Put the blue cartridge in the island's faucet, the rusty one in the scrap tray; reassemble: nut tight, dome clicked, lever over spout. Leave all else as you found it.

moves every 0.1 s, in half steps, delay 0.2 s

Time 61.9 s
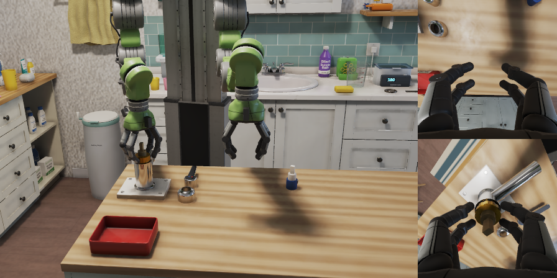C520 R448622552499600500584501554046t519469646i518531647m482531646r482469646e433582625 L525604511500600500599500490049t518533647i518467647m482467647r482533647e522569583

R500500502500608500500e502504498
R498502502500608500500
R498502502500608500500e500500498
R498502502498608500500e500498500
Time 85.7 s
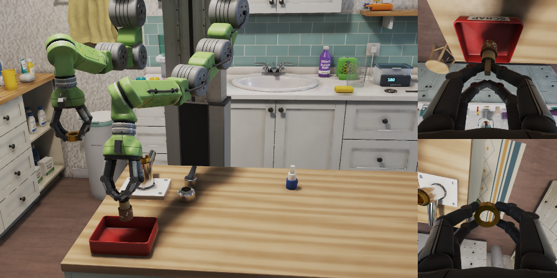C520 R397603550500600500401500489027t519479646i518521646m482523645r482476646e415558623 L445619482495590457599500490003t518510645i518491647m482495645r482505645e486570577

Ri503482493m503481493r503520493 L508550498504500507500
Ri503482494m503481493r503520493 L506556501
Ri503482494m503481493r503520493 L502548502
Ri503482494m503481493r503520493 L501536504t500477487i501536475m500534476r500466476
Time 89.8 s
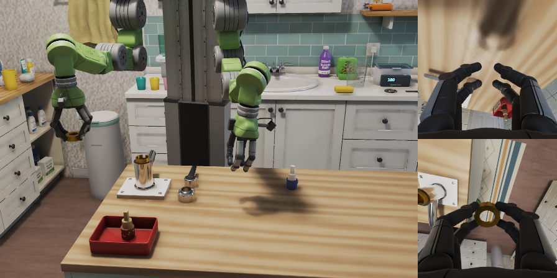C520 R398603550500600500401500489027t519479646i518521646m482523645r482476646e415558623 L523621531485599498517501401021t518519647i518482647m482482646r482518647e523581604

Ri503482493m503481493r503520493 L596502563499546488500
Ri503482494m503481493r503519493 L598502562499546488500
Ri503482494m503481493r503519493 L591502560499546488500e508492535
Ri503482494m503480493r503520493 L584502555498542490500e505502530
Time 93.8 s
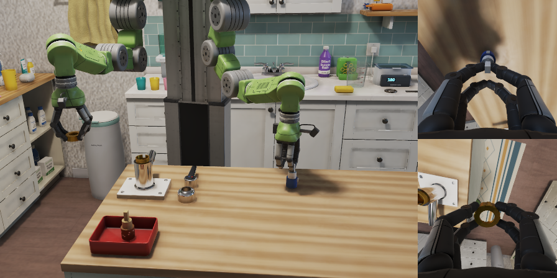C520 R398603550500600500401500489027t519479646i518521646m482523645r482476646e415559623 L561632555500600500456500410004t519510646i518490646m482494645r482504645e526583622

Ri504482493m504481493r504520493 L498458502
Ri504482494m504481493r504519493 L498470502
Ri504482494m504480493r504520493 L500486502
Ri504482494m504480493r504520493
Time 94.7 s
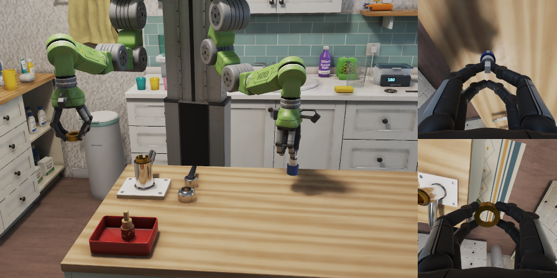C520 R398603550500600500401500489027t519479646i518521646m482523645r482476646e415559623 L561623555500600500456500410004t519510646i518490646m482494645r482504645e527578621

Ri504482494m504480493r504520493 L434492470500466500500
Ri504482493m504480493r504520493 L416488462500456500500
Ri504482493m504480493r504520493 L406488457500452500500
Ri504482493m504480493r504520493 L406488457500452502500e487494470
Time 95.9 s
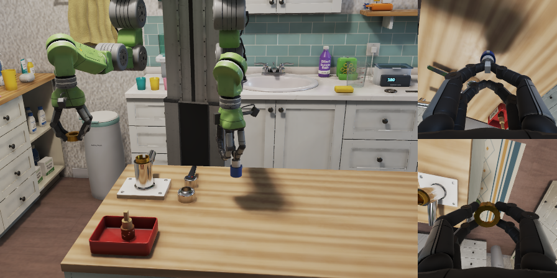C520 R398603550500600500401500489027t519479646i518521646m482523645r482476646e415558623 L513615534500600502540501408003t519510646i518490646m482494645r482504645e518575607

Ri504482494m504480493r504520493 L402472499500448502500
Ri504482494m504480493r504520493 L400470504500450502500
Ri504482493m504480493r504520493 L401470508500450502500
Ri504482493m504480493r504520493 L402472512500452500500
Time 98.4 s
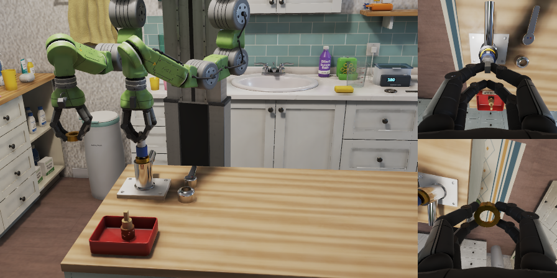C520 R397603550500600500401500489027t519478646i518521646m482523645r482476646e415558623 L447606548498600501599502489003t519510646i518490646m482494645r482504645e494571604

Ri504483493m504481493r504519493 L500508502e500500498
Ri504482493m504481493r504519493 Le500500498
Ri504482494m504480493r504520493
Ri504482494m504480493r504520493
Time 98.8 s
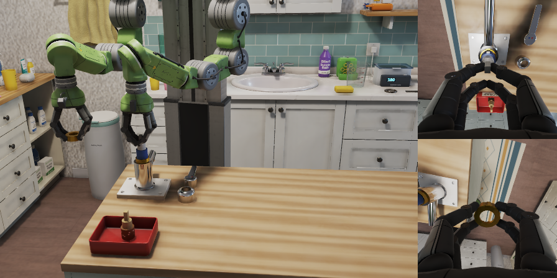C520 R397603550500600500401500489027t519479646i518521646m482523645r482476646e415558623 L447608548498600501599502489003t519510646i518490646m482494645r482504645e494572604

Ri504482494m504480493r504520493 L502506502
Ri504482494m504480493r504520493 L502516502
Ri504482494m504480493r504520493 L502528502e502512502
Ri504482494m504480493r504520493 L502536502i500533479e505512503
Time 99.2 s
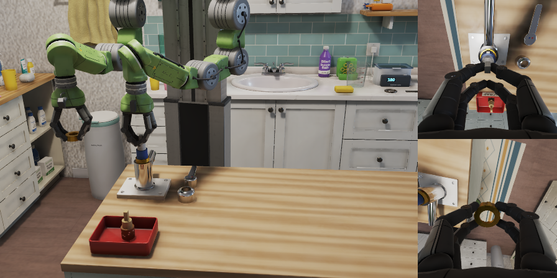C520 R397603550500600500401500489027t519479646i518521646m482523645r482476646e415558623 L447608548498600501599502489003t519510646i518490646m482494645r482504645e494572604

Ri504482494m504480493r504520493 L503542503e505514505
Ri504482494m504480493r504520493 L503542503
Ri504482494m504480493r504519493 L501538504
Ri504482494m504480493r504519493 L503528503500500500500
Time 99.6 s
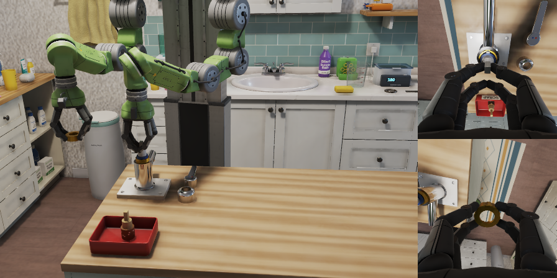C520 R397603550500600500401500489027t519479646i518521646m482523645r482476646e415559623 L447615548498600501599503489003t519510645i518490646m482494645r482504645e495575605

Ri504482494m504480493r504519493 L503524503
Ri504482494m504481493r504519493 L502512502
Ri504482494m504480493r504519493 L502502502
Ri504482493m504480493r504519493
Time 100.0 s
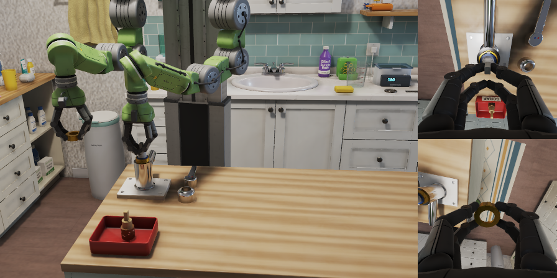C520 R398603550500600500401500489027t519479646i518521646m482523645r482476646e415559623 L447615548497600501599503489003t519510645i518491645m482494645r482504645e495575604

Ri504482493m504480493r504519493 L503504503
Ri504482494m504480493r504519493
Ri504482494m504480493r504520493
Ri504482494m504480493r504520493
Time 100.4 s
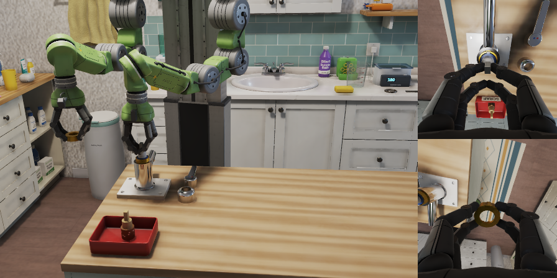C520 R397603550500600500401500489027t519478646i518521646m482523645r482476646e415558623 L447615548497600501599503489003t519510645i518491645m482494645r482504645e495575605

Ri504482493m504480493r504520493 L502502502
Ri504482493m504480493r504520493 Lt500483492i500525488m500522487r500477487
Ri504482494m504480493r504520493 Lt500495498i500508497m500507497r500493497
Ri504482494m504480493r504520493 Lt500501500i500499500m500499500r500501500
Ri504482494m504480493r504520493 L502502502t500501500m500499500r500501500
Ri504482494m504480493r504520493 Lt500502500i500499500m500499500r500501500
Ri504482494m504480493r504519493 Lt500502499i500499499m500498499r500502499
Ri504482494m504480493r504519493 Lt500507500i500494500m500492500r500508500
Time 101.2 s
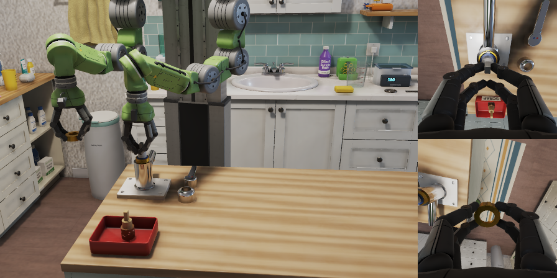C520 R397603550500600500401500489027t519479646i518521646m482523645r482476646e415558623 L448614548498600501599503489008t519512646i518488646m482492646r482507646e495575605

Ri504482494m504480493r504519494 Lt500508500i500490500m500488500r500513500
Ri504482494m504480493r504519494 Lt500506501r500512501
Ri504482494m504480493r504519493 Li500496501m500493501
Ri504483494m504481493r504519493 L500496502
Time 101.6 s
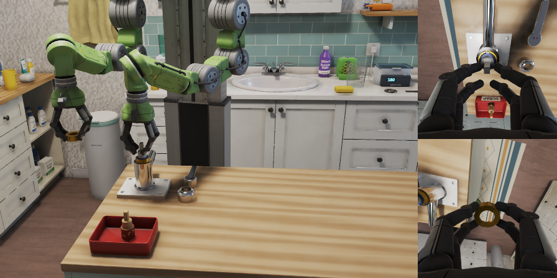C520 R397603550500600500401500489027t519478646i518521646m482523645r482476646e415558623 L448615548498600501599503489024t519520646i518480646m482482646r482517646e495575605

Ri504483494m504481493r504519493 L500474502r500502500
R507500503i504483494m504481493r504519493 L502454502
R528500504500494500500i504482494m504480493r504519493 L508444500
R552500505500488500500i504482494m504480493r504520493 L519450494t500503500i500497500m500497500r500504500
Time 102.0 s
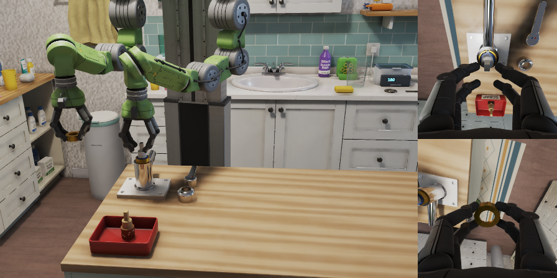C520 R398603550500600500401500489027t519479646i518521646m482524645r482476646e415558623 L448609548498600501599503489026t519521647i518479647m482479647r482521646e495571604

R581500504500480500500i504482494m504480493r504520493 L545470482t500509500i500491500m500491500r500509500
R599500504500474500500i504482493m504480493r504520493 L573492471t500514500i500486500m500486500r500514500
R608500505500472500500i504482493m504480493r504519493 L592504463500500498500t500517500i500483500m500483500r500517500
R610500506500472500500i504481493m504479492r504521493 L601506459t500514500i500485500m500485500r500515500
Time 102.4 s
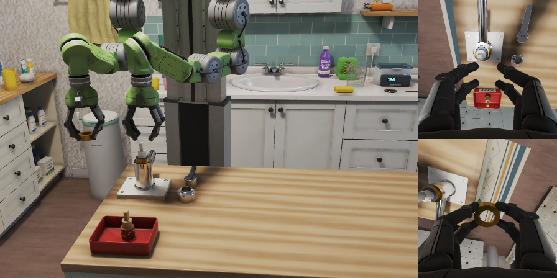C520 R413603551500600500403500476027t519479646i518521646m482523645r482476646e421559625 L456602544497600501599503489041t519529647i518472647m482472647r482528646e498566604

R610498506500474498500i504483494m504481493r504519493e521500503 L601508457e538486494
R606500507500474498500t498513496i504481493m504479492r504521493 L601508457
R595502505500476500500t498515494i504478491m504476490r504524491 L601506457
R577508505500478500500t498512496i504482494m504480493r504520493 L601508459
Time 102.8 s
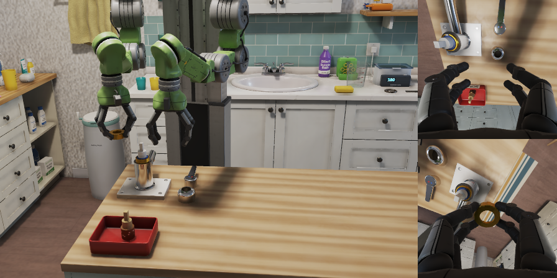C520 R436603552499600500410500457027t519478646i518521646m482523645r482476646e429559626 L478603535498600501599502489069t519543647i518457647m482458647r482543646e506564602

R550522505500478498500t499514495i504480492m504478491r504522492 L601506457497500497500
R526538505500476498500t499512496i504483494m504481493r504519494 L601506459
R509542502500480498500i504483494m504481493r504519493 L600506459
R500536502500484498500i504483494m504481493r504519493 L598506460
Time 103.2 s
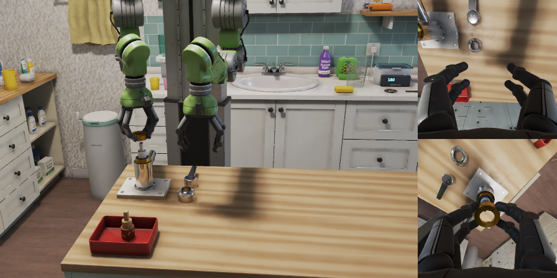C520 R448607552499600500418499442027t519479646i518521646m482523645r482476646e433561626 L500605525499600501599502489070t519543647i518457647m482457647r482543646e513564598

R498524502500490500500i504483494m504481493r504520493 L596506460
R500510502t498512496i504483494m504481493r504520493 L586504464499500496500
Ri504483494m504481493r504520493 L568504473
R498502502i504483494m504481493r504520493 L546502484
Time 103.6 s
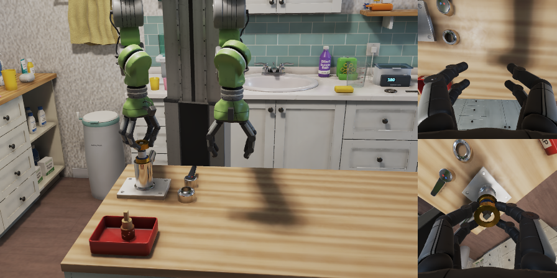C520 R448612552499600500423500436027t519478646i518521646m482523645r482476646e433564627 L520606517499600501599501489070t519543647i518457647m482457647r482543646e520563591

Ri504483494m504481493r504519493 L521500493
Ri504483494m504481493r504519493
Ri504483494m504481493r504519493 L498500502
Ri504483494m504481493r504520493
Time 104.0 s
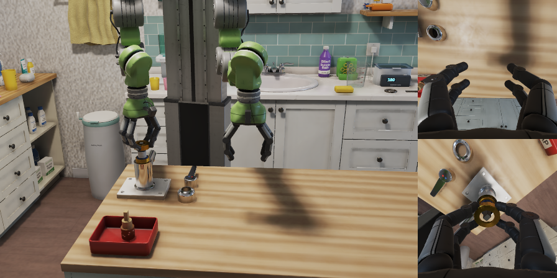C520 R448612552499600500423500436027t519478646i518521646m482523645r482476646e433564627 L526606514500600501599500489070t519543647i518457647m482457647r482543646e522562589

R500500502i504483494m504481493r504520493
Ri504483494m504481493r504520493
R500502502500492500500i504483494m504481493r504520493
R498506502498482498500i504483494m504481493r504520493
R498506502498476498500i504483494m504481493r504520493
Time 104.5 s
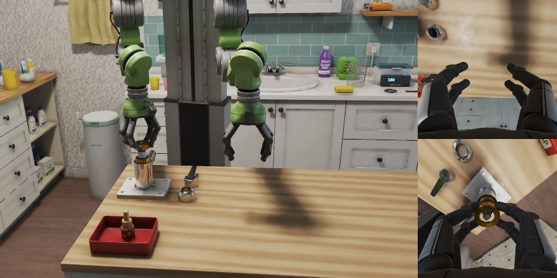C520 R448612552499600500424500435027t519478646i518521646m482523645r482476646e433564627 L526606514500600501599500489070t519543647i518457647m482457647r482543646e522562589

R498508502500478500500i504483494m504481493r504520493
R500512502500482500500i504483494m504481493r504519493
R502518502498488500500i504483494m504481493r504519493
R500524502500494500500i504483494m504481493r504520493
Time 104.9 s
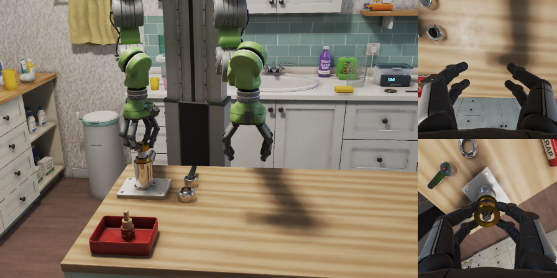C520 R448614552500600500435500424027t519478646i518521646m482523645r482476646e433559628 L526606514500600500599500489070t519543647i518457647m482457647r482543646e522562589

R498532502500498500500i504483494m504481493r504520493
R498532502i504483494m504481493r504520493
R499528504i504483494m504481493r504519493
R500528502t498515495i504479492m504478492r504523492
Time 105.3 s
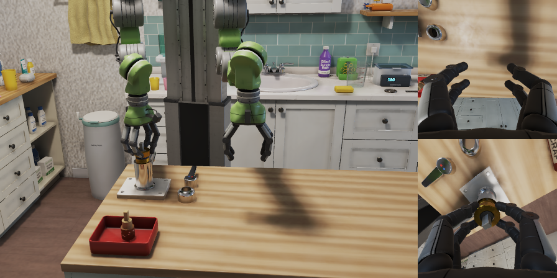C520 R448619552500600499437499422026t519478646i518521646m482523645r482476645e433560628 L526606514500600500599500489070t519543647i518457647m482457647r482543646e522562589

R500512500t498513495i504481493m504479493r504522492
Rt498516494i504478492m504476491r504525491
Rt498518493i504476490m504473489r504528488
Rt499521491i504471487m504469486r504532485
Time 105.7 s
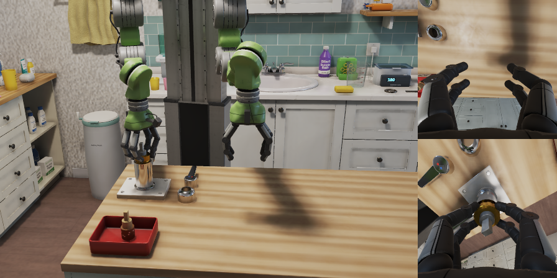C520 R448622552500600499437499422026t519479646i518521645m482523645r482476646e433562628 L526606514500600500599500489070t519543647i518457647m482457647r482543646e522562589

R500504500500518500500i504471487m504469486r504532486e500518498 Le501490504
R500504500500548500500i504471487m504470487r504531486
R500502500500578500500i504471487m504469487r504532486
R502504500500598500500t498521491i504470486m504468486r504533485
R502504500500608500500i504470486m504468486r504533485
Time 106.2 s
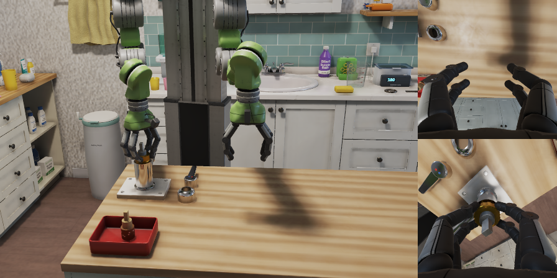C520 R448622552500600499422500438025t519479646i518521645m482523645r482476645e433566628 L526606514500600500599500489070t519543647i518457647m482457647r482543646e522561589

R502502500500610500500i504470486m504468486r504533485
R502502500500610500500i504470486m504468486r504533485
R502502500500610500500i504469486m504468486r504533485
R502504500500610498500i504469485m504468485r504533485
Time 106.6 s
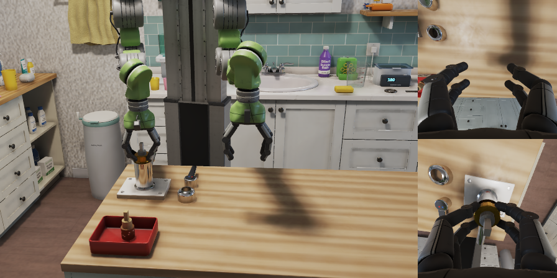C520 R448622552500600499400500510025t519480646i518521645m482523645r482477645e433569627 L526606514500600500599500489070t519543647i518457647m482457647r482543646e522561589

R502504500500610498500i504469485m504468485r504533485
R502502500500610500500i504469486m504468486r504532486
R504502499500610500500i504469486m504468486r504532485
R504504499500610500500i504469485m504468485r504532485
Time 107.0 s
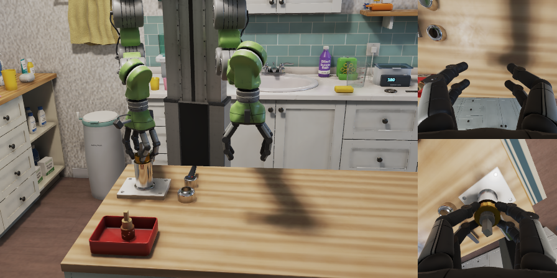C520 R448622552500600499430500571025t519480646i518521645m482523645r482477645e433573627 L526606514500600500599500489070t519543647i518457647m482457647r482543646e522561589

R504502499500610498500i504469485m504468485r504532485
R504502499500610498500t498520492i504469486m504468486r504532486
R503502497500610498500i504469486m504468486r504531486e501510496
R503502497500610500500i504469486m504468486r504532486
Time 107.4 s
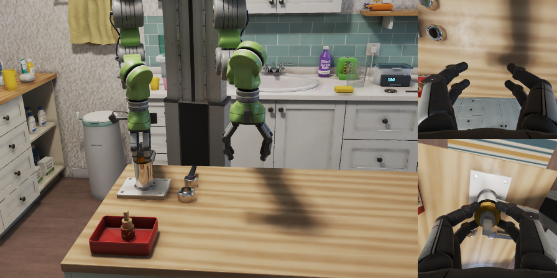C520 R448622553500600500511500599026t519480646i518521645m482523645r482477645e433577626 L526606514500600500599500489070t519543647i518457647m482457647r482543646e522561589

R503502497500610500500i504469486m504469486r504531486
R503502497498610498500i504470486m504469486r504531486
R503502497498610498500t498520492i504470486m504469487r504531486
R502502498500610500500i504470486m504470487r504530486
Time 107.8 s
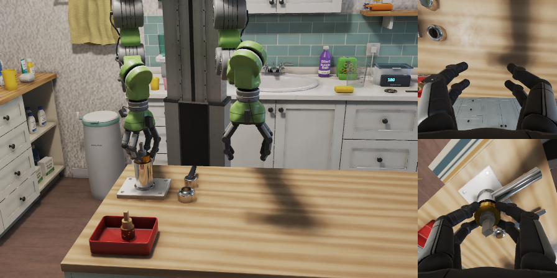C520 R448622553500600501579500562026t519479646i518521645m482523645r482477645e433580625 L526606514500600500599500489070t519543647i518457647m482457647r482543646e522561589

R502502498500610500500i504470487m504470487r504530486
R501504496498610500500i504471487m504470487r504530486e501512496
R502504498498610498500t498520492i504471487m504470487r504530486e500506498
R502502498498610498500i504471487m504470487r504531486
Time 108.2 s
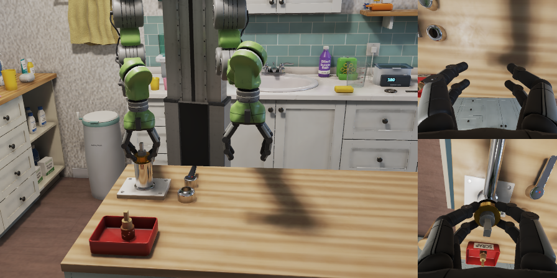C520 R448622553500600501599500488026t519479646i518521645m482523645r482477645e434583624 L526606514500600500599500489070t519543647i518457647m482457647r482543646e522561589

R501504496500610500500i504471487m504470487r504531486e499504496
R500502498500612500500i505471487m504470487r504531486e500498498
R500502498498612500500i505471487m504470487r504532486e500498500
R500504498498610500500i505471486m504469486r504532485
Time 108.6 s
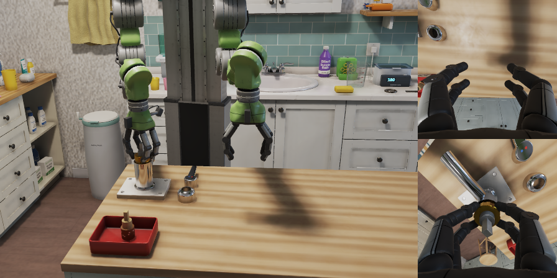C520 R448622553500600500561500421026t519479646i518521645m482522645r482476645e434584624 L526606514500600500599500489070t519543647i518457647m482457647r482543646e522561589

R500502500498610500500i505471487m505470487r505532486
R500502500500610498500i505471487m505470487r505532486
R500504500500610498500i505471487m505470487r505532486
R500504500500602500500i505472487m505470487r505531486
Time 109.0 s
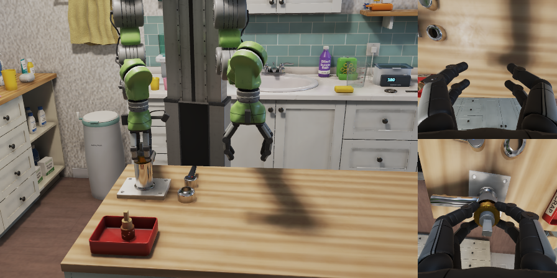C520 R448622552500600499485500401025t519479646i518520645m482523645r482476645e434586624 L526606514500600500599500489070t519543647i518457647m482457647r482543646e522561589

R500502500500588500500t499519492i503473488m503472488r503530487
R502504500500560500500t499509497i502487496m502486496r502515495
R502504500500528500500t500499500i500499500m500499500r500500501
Ri500501500m500501500r500499500
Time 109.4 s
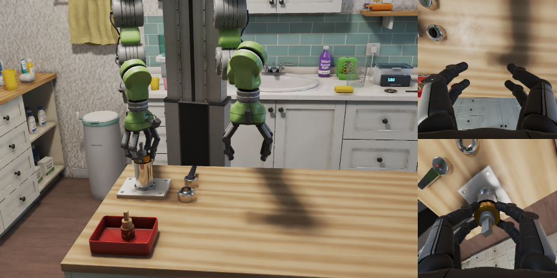C520 R448622552501600500426500432025t520479646i518520645m482523645r482476645e434589623 L526606514500600500599500489070t519543647i518457647m482457647r482543646e522561589

Rt500499500i500501500m500501500r500499500
Rt500498500i500502500m500501500r500499500e500488508
Rt500497500i500503500m500502500r500499500e500488508
Rt499493500i500507500m500506500r500496500
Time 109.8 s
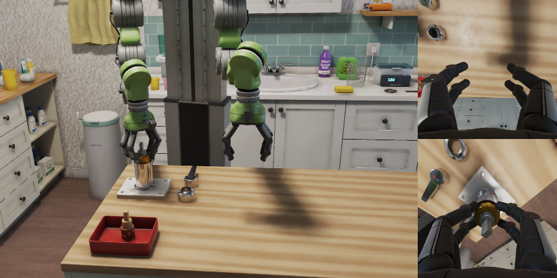C520 R448623552500600500422500438030t520477646i518523646m482526645r482472646e434589623 L526606514500600501599500489070t519543647i518457647m482457647r482543646e522561589

Ri500507501m500507501r500495500
Rm500505501
Rm500501501r500499500
Rm500499500r500501500
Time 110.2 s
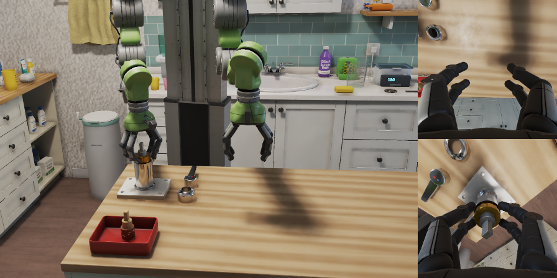C520 R448623552500600500422500437043t519470646i518529646m482532646r482468646e434588623 L526606514500600500599500489070t519543647i518457647m482457647r482543646e522561589

hold
R500500502500480500500m500499500
R500500502500450502500
R498502502500424502500
R498502502500404500500
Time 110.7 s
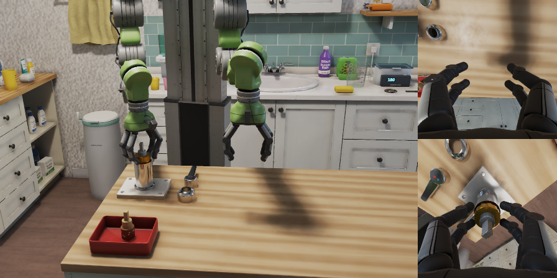C520 R448623552500600500425500433044t519470646i518530647m482532646r482468646e434588623 L526606514500600500599500489070t519543647i518457647m482457647r482543646e522561589

R498502502500394500500
R498502502500392500500
R500502502500392500500
R500500502500392500500
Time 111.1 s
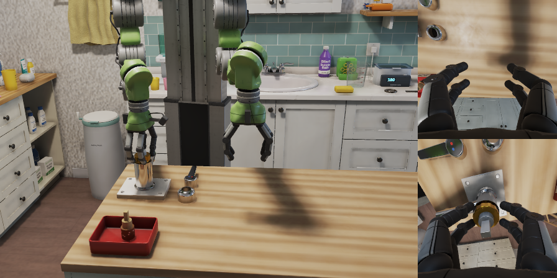C520 R448623552500600500491500400045t519470646i518530647m482531646r482469646e434585624 L526606514500600501599500489070t519543647i518457647m482457647r482543646e522561589

R500500502500392500500
R498502502500392500500
R498502502500392500500
R498500502500392500500
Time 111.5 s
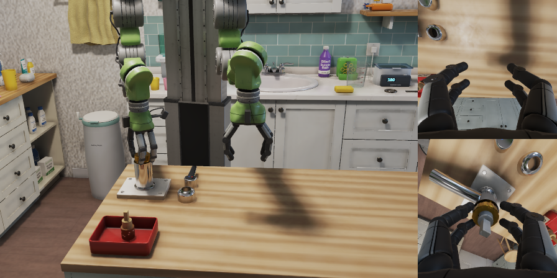C520 R448623552500600500557500418045t519470646i518530647m482531646r482469646e434582625 L526606514500600501599500489070t519543647i518457647m482457647r482543646e522561589

R500502502500392500500
R500502502500392500500
R500500502500392500500
R498500502498392500500
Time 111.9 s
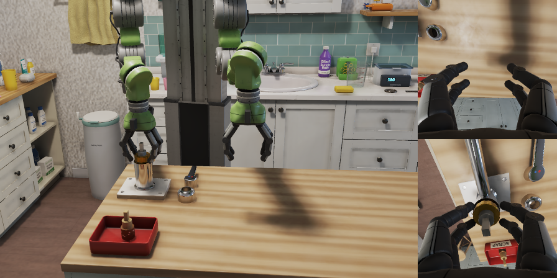C520 R448623552500600500600500492045t519470646i518530647m482531646r482469646e433578625 L526606514500600501599500489070t519543647i518457647m482457647r482543646e522561589

R498500502498392500500
R498502502500392500500
R500502502500392500500
R500500502500392500500
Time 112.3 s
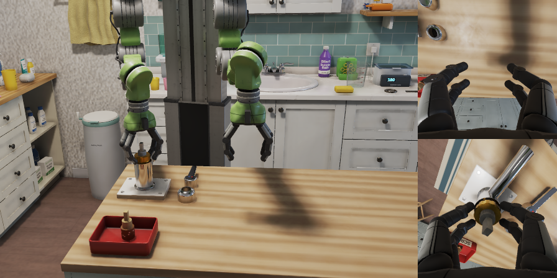C520 R448623552500600500575500566045t519470646i518530647m482531646r482469646e433575626 L526606514500600501599500489070t519543647i518457647m482457647r482543646e522561589

R498500502500390500500
R498502502500392500500
R499502504498392500500
R501500504498392500500
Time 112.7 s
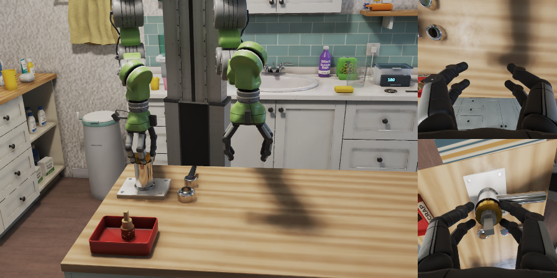C520 R448623552500600500516500599045t519470646i518530647m482531646r482469646e433573627 L526606514500600501599500489070t519543647i518457647m482457647r482543646e522561589

R500500502500392500500
R500502502500392500500
R498502502500392500500
R498502502500392500500
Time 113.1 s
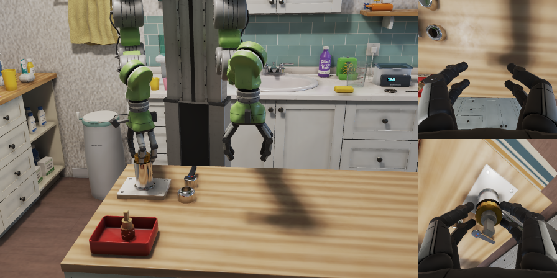C520 R448623552500600500433500575045t519470646i518530647m482531646r482469646e433568627 L526606514500600500599500489070t519543647i518457647m482457647r482543646e522561589

R498500502498392500500
R500500502498390500500e500494502
R500502502500392500500
R498500500500392500500
